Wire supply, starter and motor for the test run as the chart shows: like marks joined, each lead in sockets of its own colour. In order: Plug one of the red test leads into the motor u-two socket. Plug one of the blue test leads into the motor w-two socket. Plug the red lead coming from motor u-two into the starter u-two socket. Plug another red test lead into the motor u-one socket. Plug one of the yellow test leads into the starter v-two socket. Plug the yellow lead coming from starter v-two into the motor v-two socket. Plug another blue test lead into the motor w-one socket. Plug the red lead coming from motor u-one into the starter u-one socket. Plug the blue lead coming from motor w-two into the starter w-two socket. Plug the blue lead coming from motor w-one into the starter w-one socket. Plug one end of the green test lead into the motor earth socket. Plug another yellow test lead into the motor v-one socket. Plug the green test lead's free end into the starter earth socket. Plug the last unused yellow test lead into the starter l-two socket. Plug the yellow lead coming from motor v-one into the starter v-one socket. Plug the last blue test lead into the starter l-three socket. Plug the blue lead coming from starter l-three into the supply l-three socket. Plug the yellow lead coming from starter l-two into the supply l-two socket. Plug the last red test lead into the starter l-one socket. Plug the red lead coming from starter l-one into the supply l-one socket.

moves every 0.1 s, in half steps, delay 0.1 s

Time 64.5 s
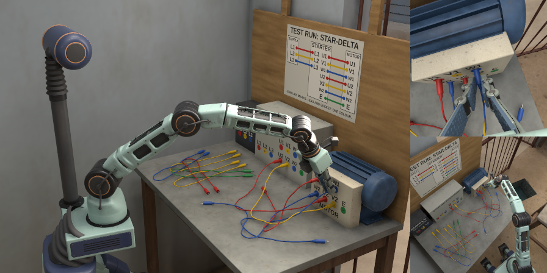C523 R601706619544587524549500413013e483638608

R499498501
R492484500
R480468500500496500500
R461462518499480501500
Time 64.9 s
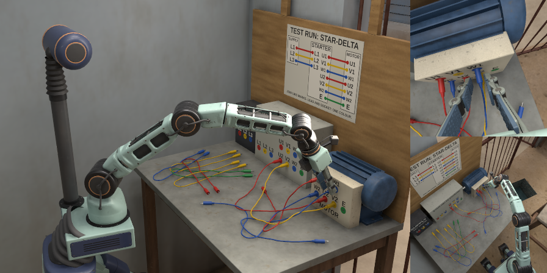C523 R599703619542587525550500413029e482637608

R444466540496464504500
R437478562494456506500e482478513
R435490576494454506500
R437502579496456504500
